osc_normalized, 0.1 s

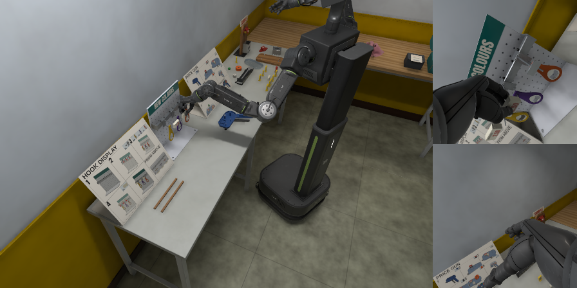R 429 -10 554, 28 79 -54, 93 -37 -7, 81, tips 13 -10 103, 18 89 104, 3 90 105, -11 90 102, -24 88 86. L 328 712 234, -5 41 -91, -91 -39 -13, 4, tips 12 -32 104, 20 -48 105, 5 -49 105, -8 -36 47, -19 -35 43. Base. Camera -675 1319 1154, 55 -45 -70, -63 -77 0

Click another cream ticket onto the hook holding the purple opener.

[0.000, 0.000, 0.000, 0.000, 0.000, 0.000, -1.00, 0.000, 0.000, 0.000, 0.000, 0.000, 0.000, 0.000, 0.000, 0.000, 0.000, 0.000, 0.000, 0.000, 0.000, 0.000, -0.001, -0.003, 0.016, 0.000, 0.000, 0.000, 1.00, 0.000, 0.000, 0.000, 0.000, 0.000, 0.000, 0.000, 0.000, 0.000, 0.000, 0.000, 0.000, 0.000, 0.000, 0.000, 0.000, 0.000, 0.000]
